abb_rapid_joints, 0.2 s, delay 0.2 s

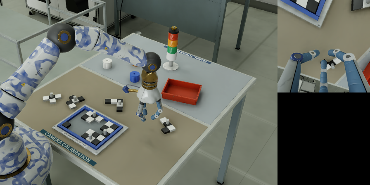R joints -7 50 -38 79 33 63 -42, 588 -147 72, -2 1 -100, 100 9 -1, 28, tips 0 -22 146, 19 11 147, -19 11 146. Torso joints 497. Base. Camera -196 -884 985, 57 57 -60, 72 -70 2
MoveAbsJ [-7.1,50.4,-38.2,78.6,32.6,63.2,-41.5], vmax, fine, tool0;
g_MoveTo 27.6;
Set_thumb [0.0,-21.9,146.2];
Set_index [18.8,10.7,146.7];
Set_middle [-18.9,11.0,146.3];
Set_torso [497.1];
Set_base [0.0,0.0,0.0];

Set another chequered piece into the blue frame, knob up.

MoveAbsJ [3.8,66.1,-35.6,46.6,33.1,74.7,-35.5], vmax, fine, tool0;
g_MoveTo 27.8;
Set_thumb [0.0,-22.0,146.1];
Set_index [18.8,10.6,146.6];
Set_middle [-19.1,10.9,146.2];
Set_base [-0.1,-0.2,0.0];
